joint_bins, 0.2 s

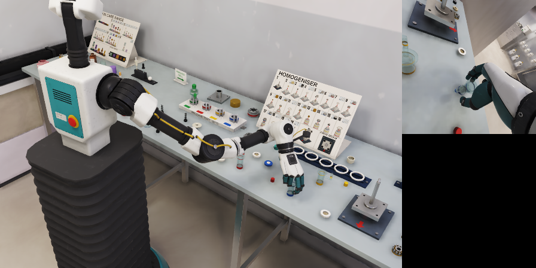R joints 27 45 54 3 -99 104, 337 -694 45, 0 0 -100, -66 -75 0, 48, tips 15 15 124, 24 78 125, 6 79 125, -10 40 66, -21 39 60. Torso joints 391. Base. Camera -825 -938 1017, 73 41 -55, 50 -86 2

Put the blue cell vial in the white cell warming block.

128 128 128 128 128 128 102 128 132 128 128 124 128 128 124 128 128 128 128 128 128 128 128 128 128 128
